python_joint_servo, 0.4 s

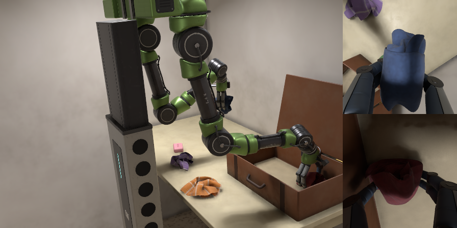R joints 15 5 84 16 -52 155, 551 -321 38, 0 0 -100, -100 -9 0, 78, tips 0 -48 146, 12 47 147, -12 47 147. L joints -9 3 126 -31 -99 -142, 476 215 262, 0 0 -100, 74 67 0, 16, tips 0 16 145, 12 -17 146, -12 -16 146. Torso joints 711. Base. Camera -477 -1268 815, 38 87 -31, 90 -43 -9
right.servo_j([0.258, 0.091, 1.471, 0.279, -0.915, 2.697])
right.gripper.move(0.078)
right.move_thumb(0.000, -0.048, 0.146)
right.move_index(0.012, 0.047, 0.147)
right.move_middle(-0.012, 0.047, 0.147)
left.servo_j([-0.155, 0.045, 2.203, -0.536, -1.734, -2.479])
left.gripper.move(0.016)
left.move_thumb(0.000, 0.016, 0.145)
left.move_index(0.012, -0.017, 0.146)
left.move_middle(-0.012, -0.016, 0.146)
torso.move(0.711)
base.move(0.000, 0.000, 0.000)

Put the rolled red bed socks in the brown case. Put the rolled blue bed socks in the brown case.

right.servo_j([0.259, 0.086, 1.476, 0.279, -0.914, 2.696])
right.move_thumb(0.000, -0.049, 0.146)
left.gripper.move(0.002)
left.move_thumb(0.000, 0.011, 0.143)
left.move_index(0.012, -0.013, 0.145)
left.move_middle(-0.012, -0.012, 0.145)
